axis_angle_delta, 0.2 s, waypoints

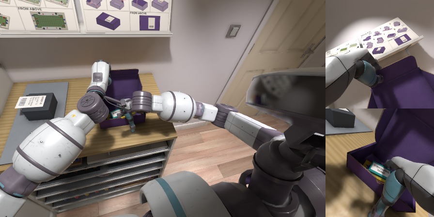R 634 177 898, -4 3 -100, 98 19 -4, 119, tips 21 -27 144, 30 143 146, 6 144 146. L 735 238 1136, 78 -21 -59, -59 4 -80, 0, tips 21 -49 152, 30 -68 155, 6 -67 154. Base. Camera 80 272 1630, 59 -32 -74, -33 -93 14

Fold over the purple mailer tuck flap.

right position: 0.1 -0.1 -1.3; rotation: -0.03 1.00 0.08 4.2; thumb: 0.0 0.0 0.0; index: 0.0 0.0 0.0; middle: 0.1 0.2 0.3
left position: -0.4 -0.1 -1.9; rotation: 0.27 -0.89 -0.37 0.3; thumb: 0.3 -2.3 -1.0; index: -0.1 1.9 -0.8; middle: 0.1 0.8 -0.4
base: 0.0 0.0 0.0
